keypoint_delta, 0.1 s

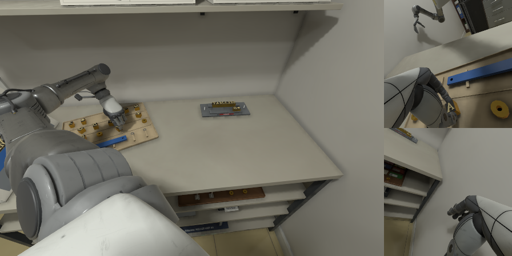R 533 462 -71, 0 100 0, 42 0 91, 104, tips 9 -10 133, 25 112 135, 6 113 135, -11 113 131. L -362 541 588, 0 100 0, -79 0 61, 10, tips 15 -31 134, 17 -67 135, 7 -47 77, -11 -43 68. Base. Head 50 43. Camera 1374, 0 68 73, 100 0 0

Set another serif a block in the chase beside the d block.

R500500500500500500500500500t500500500i500500500m500500500r500500500 L506475504507501495493501507t501482495i502517495m500500497r500500498 B500500500
